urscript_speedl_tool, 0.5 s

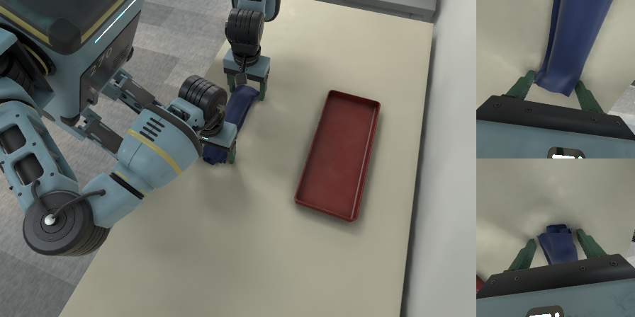R -80 628 363, 0 100 1, -93 0 37, 80. L 3 628 563, 0 100 -1, -93 1 37, 80. Base. Camera 1440, -3 87 48, 100 4 0

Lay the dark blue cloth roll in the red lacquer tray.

speedl(in_tool([-0.001, 0.000, 0.000, 0.00, 0.00, 0.00]), a=5) # right
rq_move(174) # right
speedl(in_tool([0.000, -0.001, 0.000, -0.01, -0.01, -0.01]), a=5) # left
rq_move(172) # left
set_base([0.000, 0.000, 0.000])
